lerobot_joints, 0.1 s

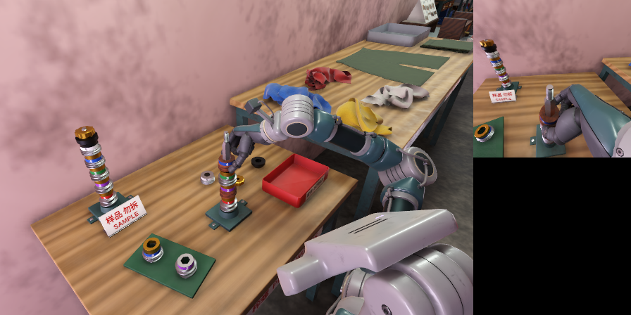R joints -16 101 53 117 92 -74 80, 476 -281 190, 29 49 -82, 86 -51 0, 26, tips 15 19 124, 14 75 125, 7 44 70, -10 41 62, -21 40 56. Torso joints 339. Camera 96 197 619, 49 -66 -56, -81 -59 -1
{"j1.pos": -15.8, "j2.pos": 100.9, "j3.pos": 52.9, "j4.pos": 116.6, "j5.pos": 92.4, "j6.pos": -74.4, "j7.pos": 79.7, "grip.pos": 27, "thumb_x.pos": 14.6, "thumb_y.pos": 18.6, "thumb_z.pos": 124.0, "index_x.pos": 14.4, "index_y.pos": 75.0, "index_z.pos": 124.9, "middle_x.pos": 6.5, "middle_y.pos": 43.8, "middle_z.pos": 70.1, "ring_x.pos": -9.6, "ring_y.pos": 40.6, "ring_z.pos": 62.1, "little_x.pos": -20.7, "little_y.pos": 39.6, "little_z.pos": 55.8, "t1.pos": 338.8}

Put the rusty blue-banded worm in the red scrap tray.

{"j1.pos": -17.2, "j2.pos": 104.8, "j3.pos": 58.4, "j4.pos": 111.3, "j5.pos": 96.2, "j6.pos": -77.3, "j7.pos": 77.9, "grip.pos": 11, "thumb_x.pos": 17.0, "thumb_y.pos": 43.1, "thumb_z.pos": 118.1, "index_x.pos": 17.9, "index_y.pos": 49.8, "index_z.pos": 118.0, "middle_x.pos": 6.5, "middle_y.pos": 43.7, "middle_z.pos": 67.1, "ring_x.pos": -9.6, "ring_y.pos": 40.6, "ring_z.pos": 59.2, "little_x.pos": -20.3, "little_y.pos": 39.1, "little_z.pos": 54.7, "t1.pos": 341.0}
